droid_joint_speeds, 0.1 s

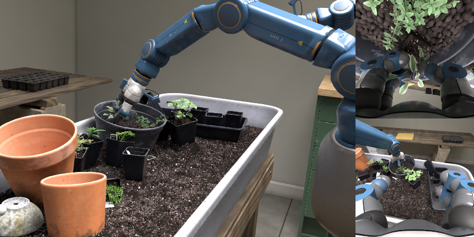R joints 11 31 52 126 10 -20 43, 448 146 406, 55 77 -31, 81 -59 -4, 78, tips 0 -51 116, 15 49 117, -15 49 117. L joints 27 54 -8 58 -40 37 -21, 585 577 136, 23 41 -88, -96 27 -12, 9, tips 0 16 107, 17 -16 110, -15 -15 109. Torso joints 222. Camera -673 929 455, 89 -39 -25, -39 -92 6

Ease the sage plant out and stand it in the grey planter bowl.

[-0.01, 0.00, -0.01, 0.00, 0.00, 0.00, 0.00, 0.32, 0.000, 0.000, 0.000, 0.000, 0.000, 0.000, 0.000, 0.000, 0.000, 0.00, 0.03, -0.01, -0.01, 0.00, -0.02, 0.02, 0.96, 0.000, 0.000, 0.000, 0.000, 0.000, 0.000, 0.000, 0.000, 0.000, 0.000]
